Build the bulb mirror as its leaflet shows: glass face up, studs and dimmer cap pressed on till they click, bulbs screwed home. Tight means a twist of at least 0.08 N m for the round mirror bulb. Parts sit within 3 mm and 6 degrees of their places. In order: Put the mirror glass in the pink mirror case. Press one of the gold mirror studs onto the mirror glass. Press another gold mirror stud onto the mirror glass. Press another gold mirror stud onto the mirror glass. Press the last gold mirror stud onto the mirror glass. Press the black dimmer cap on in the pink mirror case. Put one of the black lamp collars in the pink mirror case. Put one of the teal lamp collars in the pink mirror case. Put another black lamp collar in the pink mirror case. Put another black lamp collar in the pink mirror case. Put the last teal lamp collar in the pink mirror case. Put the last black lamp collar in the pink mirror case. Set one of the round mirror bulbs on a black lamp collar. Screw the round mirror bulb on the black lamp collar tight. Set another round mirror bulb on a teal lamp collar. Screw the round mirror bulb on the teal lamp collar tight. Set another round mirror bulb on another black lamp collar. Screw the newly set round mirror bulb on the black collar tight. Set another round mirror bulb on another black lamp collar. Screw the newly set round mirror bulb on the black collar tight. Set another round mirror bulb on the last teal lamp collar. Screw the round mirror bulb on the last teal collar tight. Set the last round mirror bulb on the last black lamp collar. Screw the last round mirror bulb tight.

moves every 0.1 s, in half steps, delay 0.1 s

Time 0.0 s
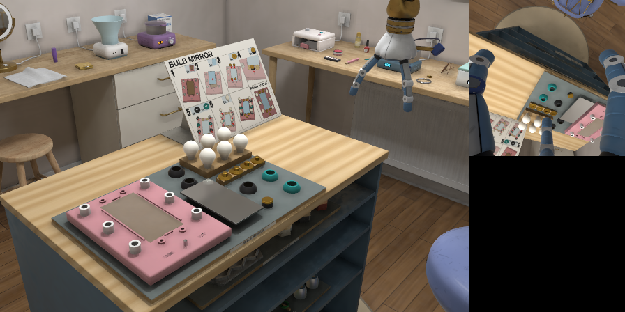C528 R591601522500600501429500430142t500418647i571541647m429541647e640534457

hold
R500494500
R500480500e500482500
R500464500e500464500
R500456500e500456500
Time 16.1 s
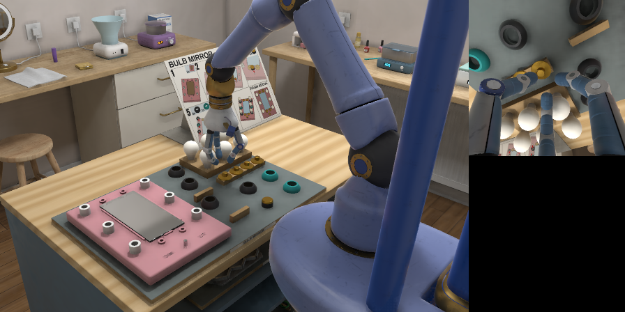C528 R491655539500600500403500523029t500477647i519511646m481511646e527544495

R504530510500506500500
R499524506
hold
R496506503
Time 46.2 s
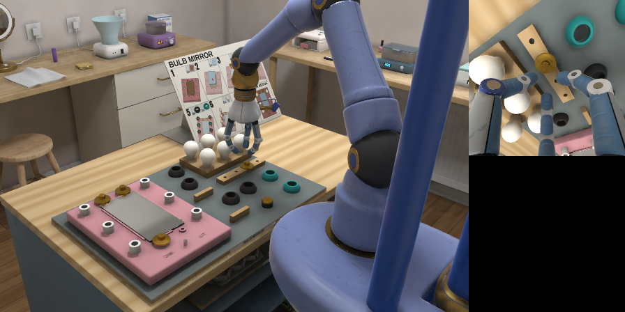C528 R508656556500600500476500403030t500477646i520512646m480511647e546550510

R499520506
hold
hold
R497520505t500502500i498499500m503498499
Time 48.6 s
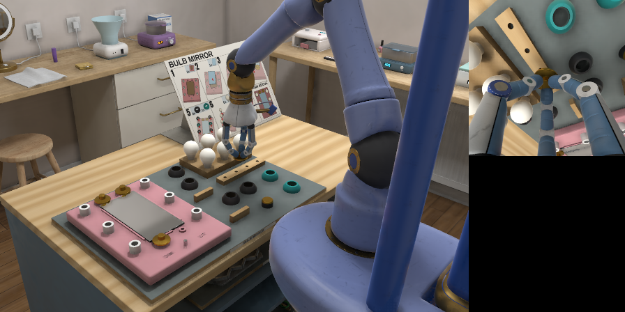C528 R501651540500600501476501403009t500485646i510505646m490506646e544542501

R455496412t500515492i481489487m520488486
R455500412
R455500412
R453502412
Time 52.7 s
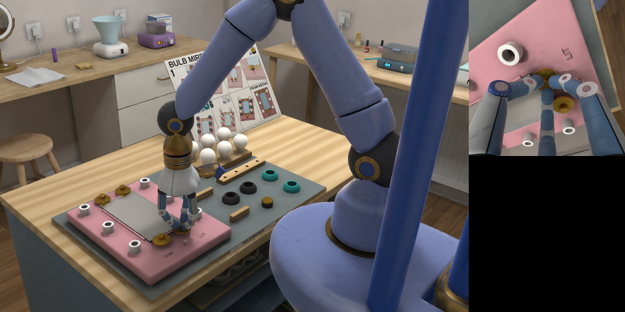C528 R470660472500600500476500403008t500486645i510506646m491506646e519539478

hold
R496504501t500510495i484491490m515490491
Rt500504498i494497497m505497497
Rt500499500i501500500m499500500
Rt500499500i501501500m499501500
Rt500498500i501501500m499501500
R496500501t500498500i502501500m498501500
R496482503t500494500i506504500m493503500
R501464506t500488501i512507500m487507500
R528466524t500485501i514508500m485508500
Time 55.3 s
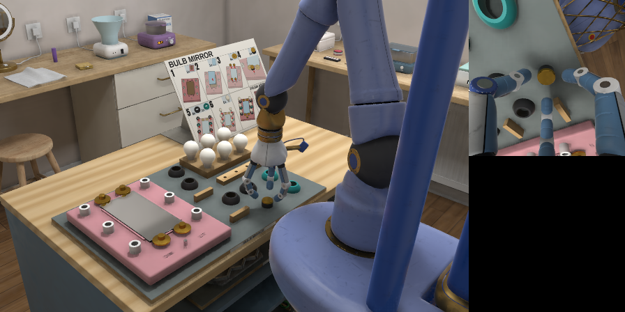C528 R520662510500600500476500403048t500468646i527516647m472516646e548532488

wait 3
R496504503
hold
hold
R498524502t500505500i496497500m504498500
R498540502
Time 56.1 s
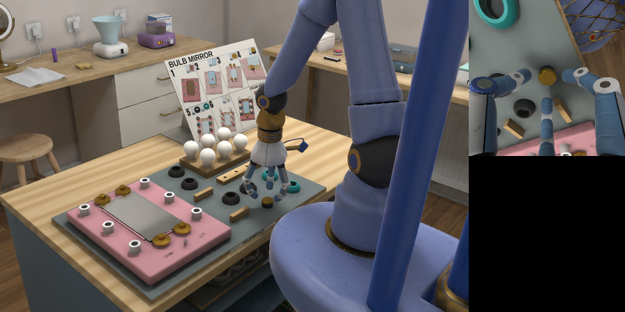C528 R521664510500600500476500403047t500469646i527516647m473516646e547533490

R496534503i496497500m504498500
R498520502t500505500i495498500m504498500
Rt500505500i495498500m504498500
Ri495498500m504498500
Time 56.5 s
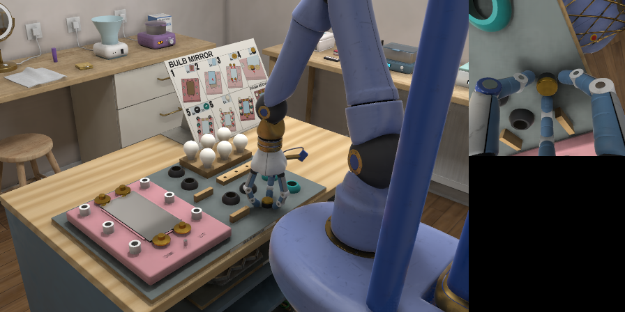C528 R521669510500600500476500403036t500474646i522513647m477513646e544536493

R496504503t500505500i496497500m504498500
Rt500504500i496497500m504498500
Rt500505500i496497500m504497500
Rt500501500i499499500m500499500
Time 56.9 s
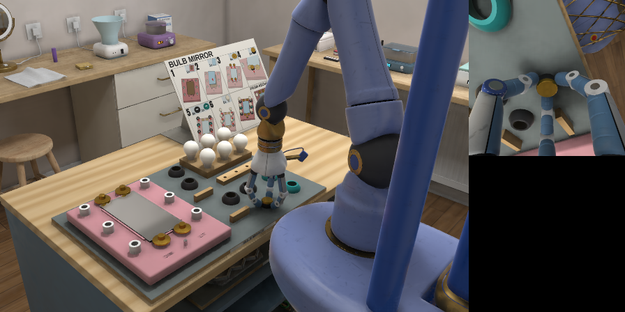C528 R521669510500600500476500403026t500479647i518510647m481511647e544536493

Rt500508496i489494494m510494495
R496500503t500516492i480488488m519489489
R496484501500504500500t500521489i474485482m526485483
R491464497500508500500
R477452482500516500500t500514494i482490490m518489490
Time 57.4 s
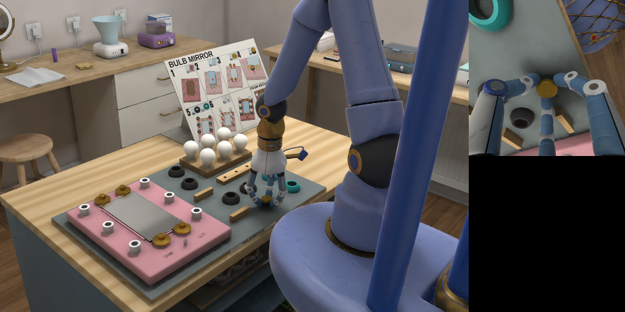C528 R520666510500600500474500403022t500481646i516509646m483510646e546533489

R460450466498524500500t500514493m519489489
R448460452498530498500t500516492i479489488m521488488
R440474445498534498500t500519490i476487485m524486485
R440488443498536500500i475487484m525486484
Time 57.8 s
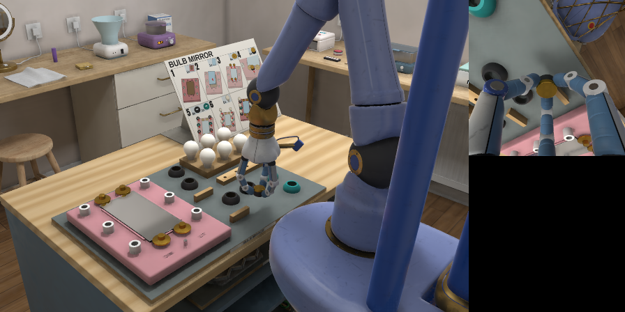C528 R512655501501600500456501410022t500481646i516509646m483510646e545528478

R442494445498536500500t500519490
R443498447498534500500
R443502449500534500500
R445504446500534500500
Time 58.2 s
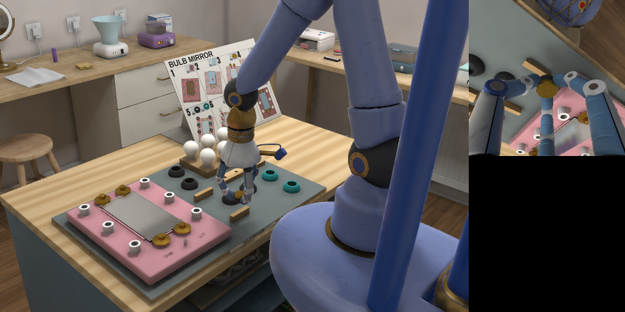C528 R502654490501600500436501423022t500482646i516509646m483510646e541528474

R445502446498534502500
R442502445498536502500
R442504443498536500500
R438504441498534500500
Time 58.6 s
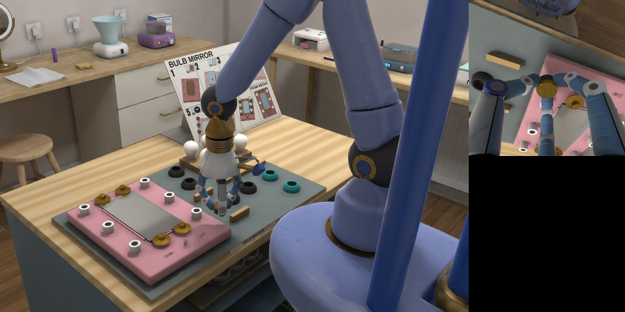C528 R489654475501600500416501446022t500482646i516509646m483510646e531530470

R437506439500532502500
R444508444500526502500
R452510453498520500500
R465516469498514500500
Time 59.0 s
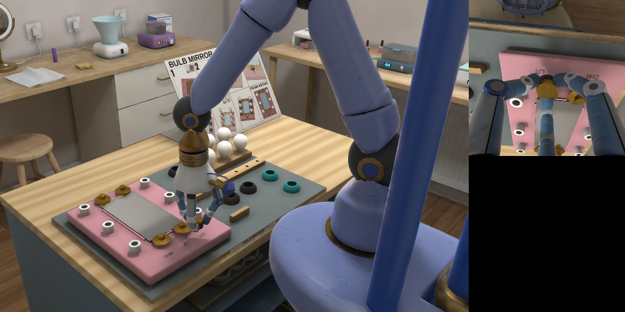C528 R477655463501600500406501466022t500482646i516509646m483511646e523533466

R479520481500508502500
R489514492t500516492i478489487m522487487
Rt500513494i482492491m517489490
R496502503498500500500
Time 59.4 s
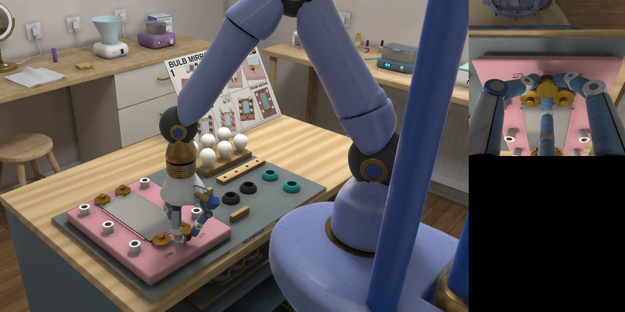C528 R473658459500600500404500471022t500482646i516509646m483511646e519535466

hold
hold
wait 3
R498500500
hold
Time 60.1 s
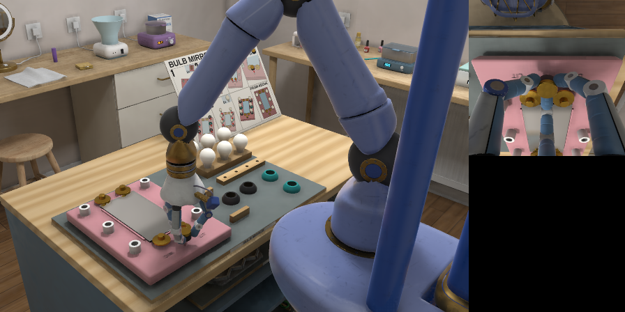C528 R473658459500600500404500472022t500481646i516510646m482510646e520535466

hold
R496502501
hold
R496504499
R498508498
R500510498
R498512500
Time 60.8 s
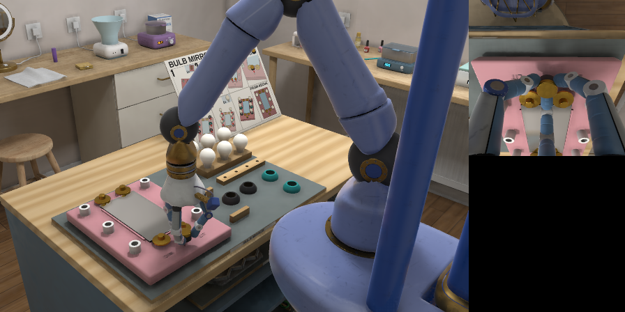C528 R473658458500600500404500471022t500481646i516510646m482510646e519535466

R496512501
R496514501t500514493i481490489m520489489
R498514500t500513494i482491490m519490490
R498512500
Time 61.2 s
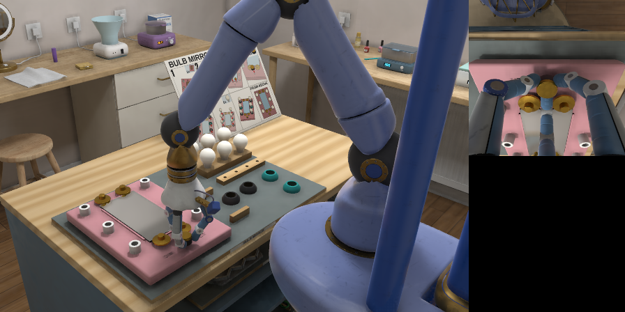C528 R473660458500600500404500472022t500481646i516510646m482510646e518536466

R496512501
R496514501
R498514500t500514493i481490490m520489489
R498518500t500516492i479489488m522488487
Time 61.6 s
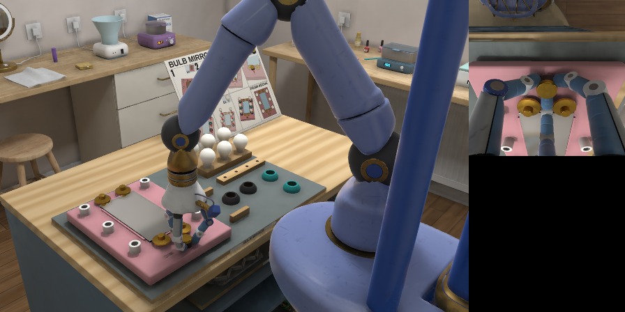C528 R473662458500600500404500472022t500482646i516509646m482510646e516537466

R498520500t500518491i477488486m525486485
Rt500519490i476486484
R496504503500500500500
hold
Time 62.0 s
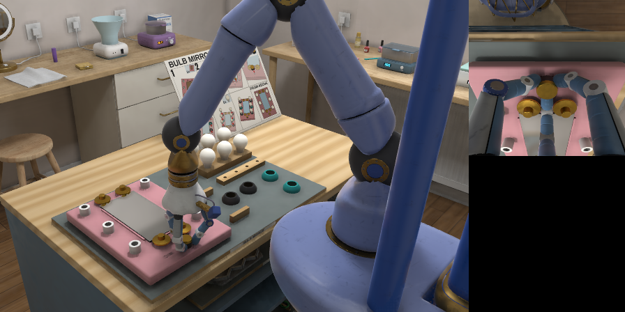C528 R473663458499600500404499472022t500482645i515509645m482510645e517537466

hold
hold
hold
hold
R496504501500500498500t500515492i480489488m520488488
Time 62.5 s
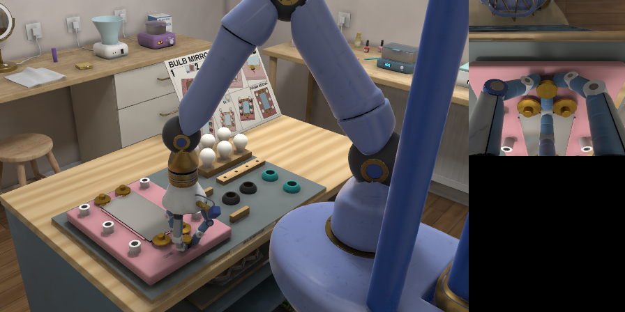C528 R473662458499600500404499472022t500482645i516509645m482510645e517537466

Rt500506498i492495497m508495497
R498502500t500499500i501500500m500500501
Rt500499500i501501500m499501500
Rt500499499i501501499m499501499
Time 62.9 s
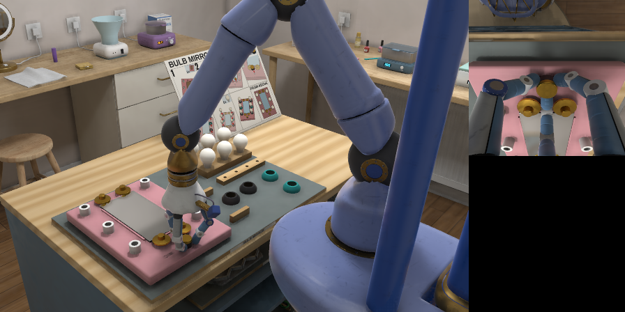C528 R473662458500600500404500472026t500480646i517510646m481512646e517537466

R496500501t500498499i501501499m499501499
R496482501t500495500i505503500m496502500
R495464509t500488501i511506501m490506500
R494462539t500487501i512507501m487507500
R492472572t500490501m492504501
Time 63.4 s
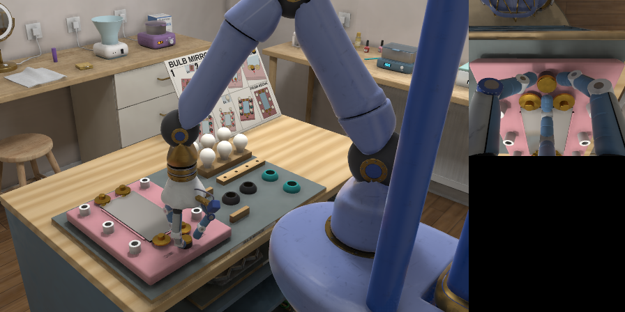C528 R473658459500600500404500472036t500474646i522513646m477514646e520535466

R489484595
R489492605
R489500609t500499500
R489502609
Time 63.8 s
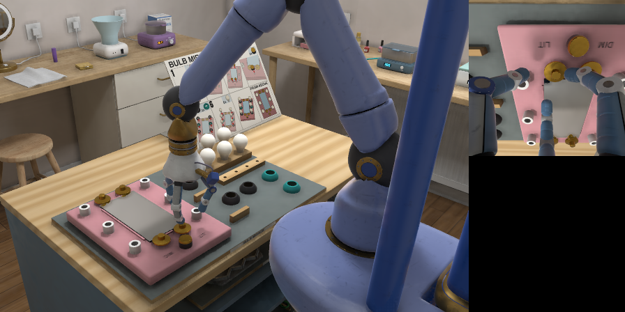C528 R472653478500600500404500472055t500465646i530518646m468518647e523535473

R489502609
R489502609
R488504609
R488508609
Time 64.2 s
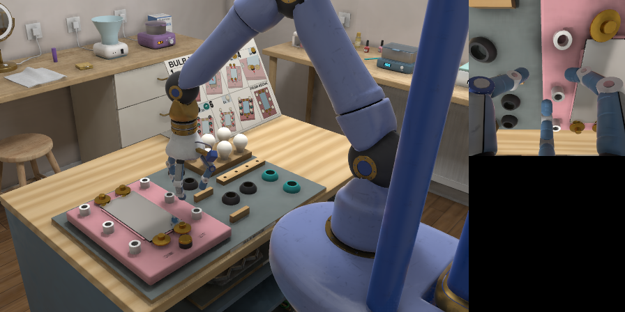C528 R471653502500600499404500472056t500464646i531518646m469518647e522540484

R489516605
R490522599
R491532583
R492540562
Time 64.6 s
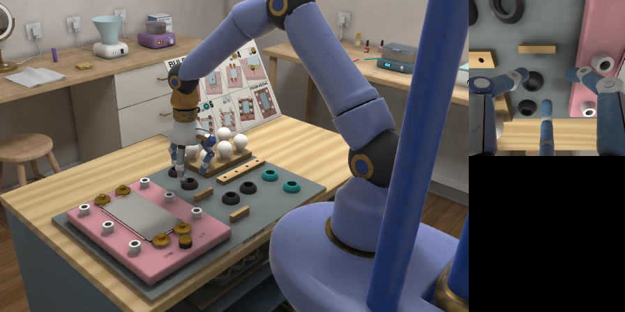C528 R469657527501600499404500472056t500464646i531518646m469518647e520551498

R492542536
R494536515
R495522505
hold
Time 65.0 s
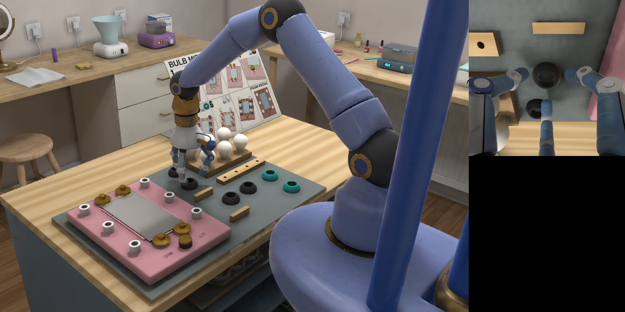C528 R469664533500600500404500472056t500464646i531518646m469518647e518556501

hold
hold
R497502505
hold
R495502507
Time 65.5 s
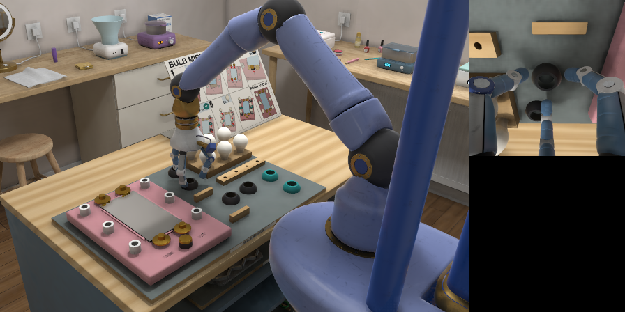C528 R469665533500600500404500472056t500464646i531518646m469518647e518556501

hold
hold
hold
R497520505t500505500i496498500m505497500
R497534505
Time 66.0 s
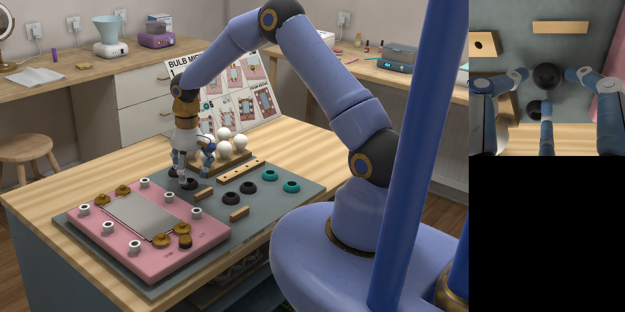C528 R469665533500600500404500472055t500464646i531518646m469518647e518557502

R495528505i496498500m505497500
R494516503t500504500i496497500m505497500
R496510503t500504500i496497500m505498500
Rt500504500m505498500
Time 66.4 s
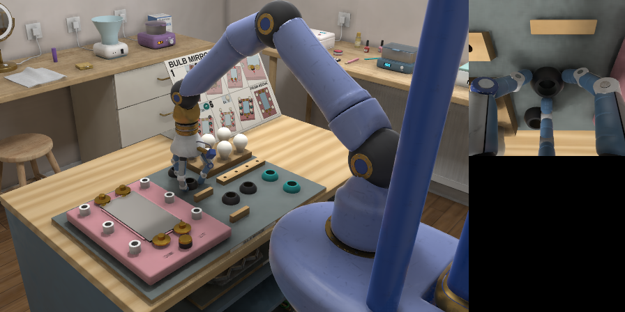C528 R468669533500600501404500472044t500470646i526515646m473515647e517559503

Rt500499500i501500500m502499500
Rt500506498i492495497m509495497
Rt500513495i483490493m517491493
R498508502t500519493i477487489m523487489
R498502502t500517493m521488490
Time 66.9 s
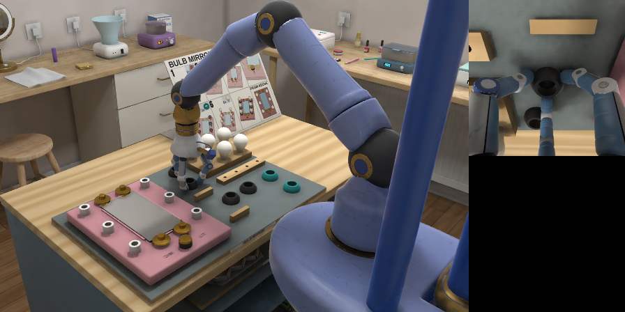C528 R469669533500600501404500472040t500472646i525515646m476514646e517559503

R496494503i479487490
R494476503
R490460500500504500500
R474446488498508500500
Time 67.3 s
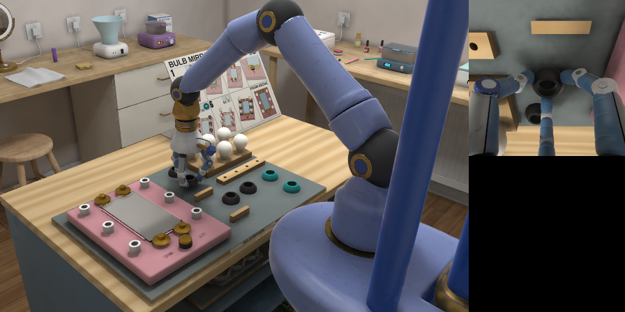C528 R468664533500600501404500473040t500473646i525515646m476513646e518556501

R455440473498512498500
R434450458500516498500
R421466448500520500500
R414480443500522500500
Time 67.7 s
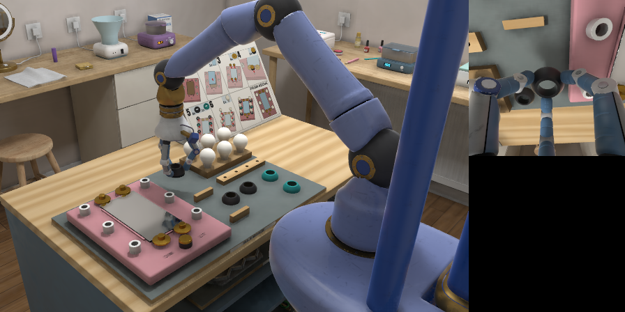C528 R458653525500600500402500483040t500473646i525515646m476513646e515553496

R413492439500522500500
R411498438500522500500
R409500440500522500500
R409502440500522500500
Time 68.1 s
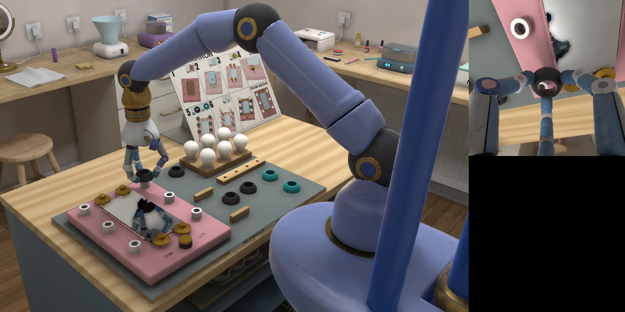C528 R438651509501600500400501502040t500473646i525515646m476513646e502559486

R409504440500520502500
R409506442500518502500
R412506445500518502500
R421508452500514502500
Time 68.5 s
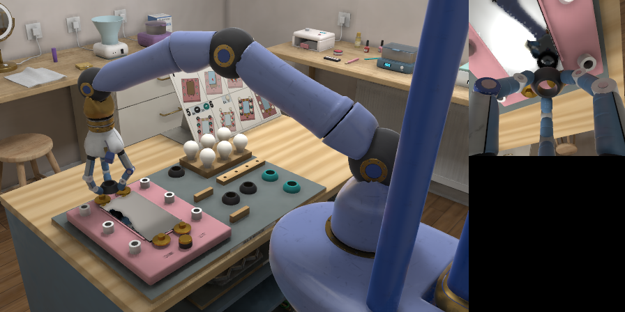C528 R420652495501600500401501517040t500473646i525515646m476513646e491571478

R433512462500510502500
R449518476500506502500
R464520488
R475512498500502502500
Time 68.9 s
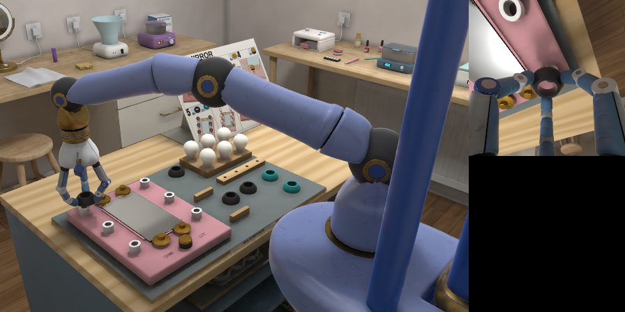C528 R412654489500600500403500522040t500473646i525515646m476513646e485580474

hold
hold
R487502504
R487504504
R488508504
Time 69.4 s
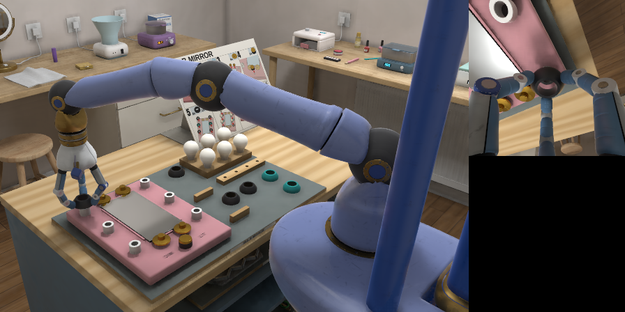C528 R411655488499600500403499523040t500473646i525515646m476513646e485582474

R489510506
R489512506
R487512504
R487512504
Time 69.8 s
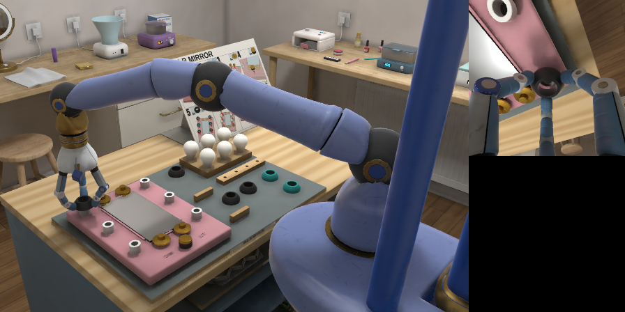C528 R411657488499600500403499523040t500473646i525515646m476513646e484583474

R487512504
R487502504
hold
Ri480486490m521489490
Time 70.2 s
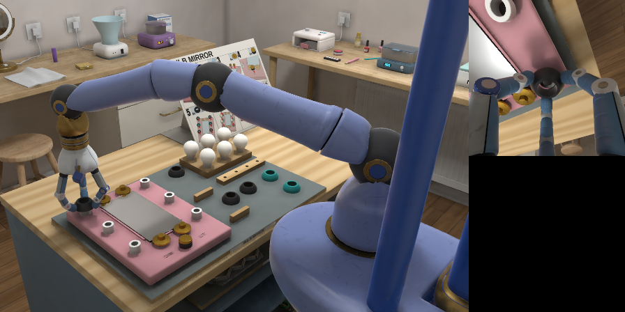C528 R411657488499600500403499523039t500473646i524515646m476513646e485583474

hold
hold
hold
hold
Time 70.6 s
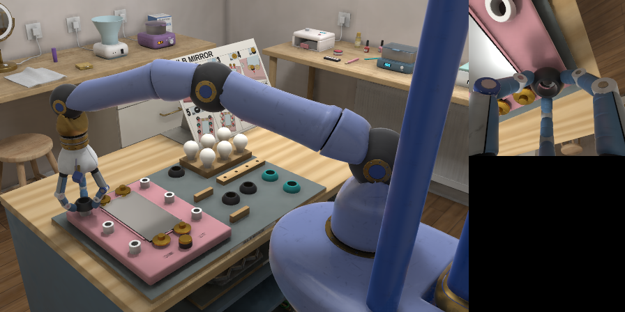C528 R411657488499600500403499523039t500473646i525514646m476514646e484583474

R488504502
R488504500
R486508502
R487512504
R488512504
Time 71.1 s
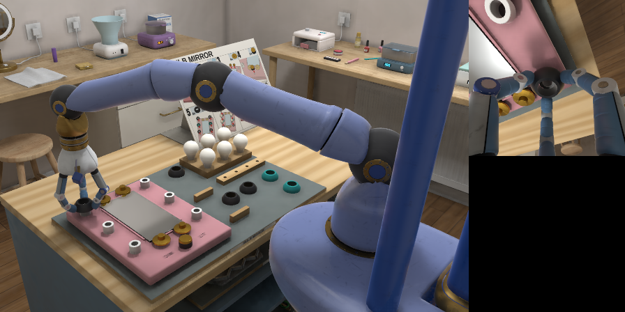C528 R411658488499600500403499523039t500473646i525514646m476514646e484583474

R488512504
R487512504
R487514504
R488498504
